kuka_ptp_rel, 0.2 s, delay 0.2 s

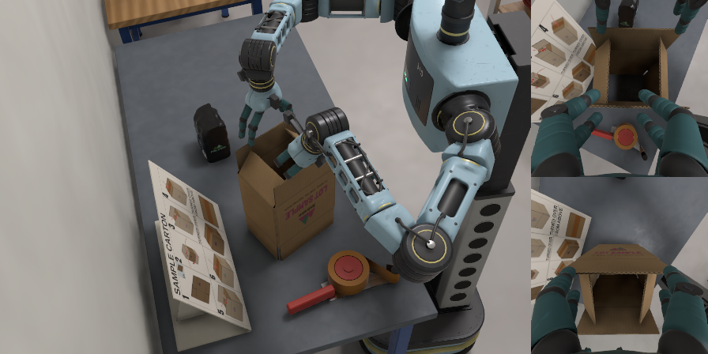R joints 89 20 -78 89 89 -101 -144, 472 -34 1136, -1 0 -100, -84 -55 1, 112, tips 19 -66 131, 19 66 131, -19 66 131, -19 -66 131. L joints 70 59 -60 131 84 -79 102, 419 110 1146, 26 -39 -88, -84 -55 -1, 49, tips 19 33 131, 19 -33 131, -19 -32 131, -19 33 131. Torso joints 810. Base. Camera 505 1008 2192, -1 -64 -77, -99 10 -7

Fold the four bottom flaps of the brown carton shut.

R: PTP_REL {A1 0.15, A2 0.01, A3 -0.15, A4 0.09, A5 0.14, A6 0.09, A7 0.11}
L: PTP_REL {A1 -0.02, A2 0.12, A3 0.05, A4 0.12, A5 0.05, A6 0.03, A7 0.01}
L: GRIP(49.8)
